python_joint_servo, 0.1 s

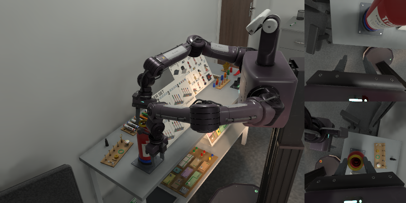R joints 108 0 -106 58 -64 28 -100, 597 98 281, 9 33 -94, 97 -24 0, 49. L joints 111 37 -127 95 -65 15 116, 513 221 150, -1 0 -100, -50 -87 1, 50. Torso joints 726. Base. Camera 332 1135 1084, 17 -82 -54, -99 -16 -7
right.servo_j([1.882, -0.005, -1.848, 1.016, -1.123, 0.491, -1.738])
right.gripper.move(0.049)
left.servo_j([1.940, 0.653, -2.210, 1.660, -1.139, 0.256, 2.018])
left.gripper.move(0.050)
torso.move(0.726)
base.move(0.000, 0.000, 0.000)

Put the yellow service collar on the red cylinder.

right.servo_j([1.881, 0.005, -1.846, 1.028, -1.122, 0.486, -1.737])
right.gripper.move(0.039)
